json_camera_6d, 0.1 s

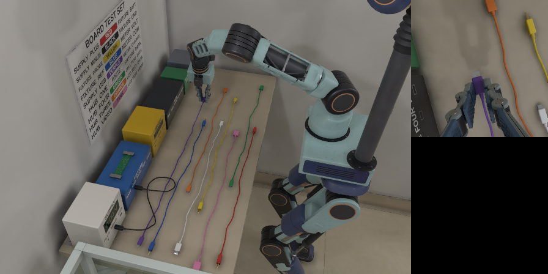R -6 -170 1664, 7 54 84, 96 19 -20, 16. Base. Camera 1074, 0 -73 -68
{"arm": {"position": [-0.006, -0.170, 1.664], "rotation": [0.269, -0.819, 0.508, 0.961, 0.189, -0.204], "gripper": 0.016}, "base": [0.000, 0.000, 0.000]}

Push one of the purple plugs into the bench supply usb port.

{"arm": {"position": [0.021, -0.214, 1.655], "rotation": [0.296, -0.837, 0.461, 0.950, 0.209, -0.231], "gripper": 0.000}, "base": [0.000, 0.000, -0.001]}
